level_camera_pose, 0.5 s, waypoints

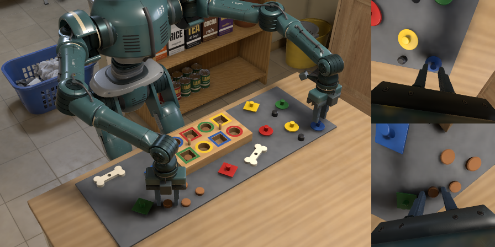R -70 1045 879, 0 100 0, 100 0 1, 39. L 440 1014 1215, 0 100 0, 82 0 57, 27. Base. Camera 1073, -1 65 76, 100 2 0
R483761470500600500600500501039 L610754554500600500582500557027 B500500500

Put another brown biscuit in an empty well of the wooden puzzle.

R483761470500600500600500501024
